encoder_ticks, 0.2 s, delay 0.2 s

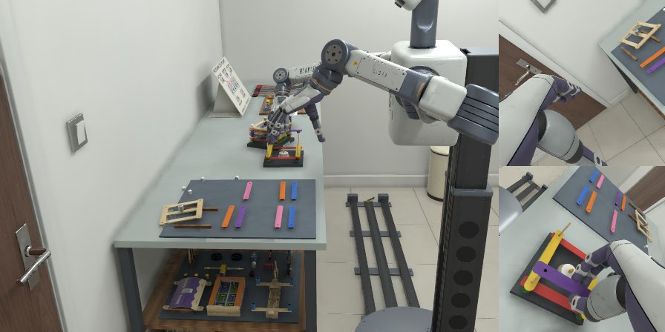R joints 71 64 -81 61 124 -85 -101, 523 -455 118, 0 0 -100, -5 100 0, 15, tips 15 31 124, 24 61 125, 6 62 125, -10 41 63, -22 39 57. L joints 67 106 -40 133 94 -73 33, 374 388 368, 0 0 -100, -100 0 0, 96, tips 15 12 123, 21 -106 124, 4 -106 125, -13 -107 122, -28 -104 102. Torso joints 747. Base. Camera 236 1556 761, 20 -91 -37, -98 -20 -6
2854,2773,1130,2739,3454,1085,893,15,15,31,124,24,61,125,6,62,125,-10,41,63,-22,39,57,2805,3254,1588,3563,3113,1213,2428,96,15,12,123,21,-106,124,4,-106,125,-13,-107,122,-28,-104,102,747,0,0,2048

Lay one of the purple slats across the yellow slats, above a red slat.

2849,2769,1130,2734,3454,1088,889,0,15,35,123,24,59,125,6,61,124,-10,41,63,-22,39,57,2805,3254,1588,3563,3113,1213,2429,96,15,12,123,21,-106,124,4,-106,125,-13,-107,122,-28,-104,102,747,0,0,2048
